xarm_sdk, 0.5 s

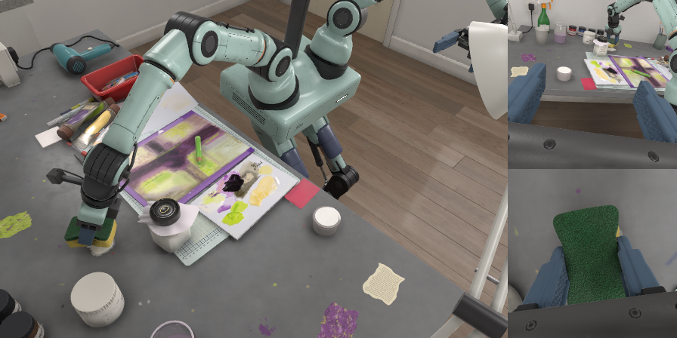R -12 -774 58, -29 -31 -91, -73 68 0, 51. L 317 81 274, -18 -98 -7, -98 18 0, 94. Camera 613 -851 778, -51 47 -72, 68 73 -1
right.set_servo_cartesian([-12.4, -774.2, 57.6, 179.7, -25.1, -132.9])
right.set_gripper_position(464)
left.set_servo_cartesian([316.7, 81.2, 274.4, 176.0, -86.0, -96.2])
left.set_gripper_position(850)

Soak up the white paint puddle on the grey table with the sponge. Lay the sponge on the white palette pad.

right.set_servo_cartesian([-13.2, -773.8, 19.6, 180.2, -25.0, -133.1])
right.set_gripper_position(452)
left.set_servo_cartesian([316.6, 81.1, 274.6, 176.2, -86.0, -96.5])
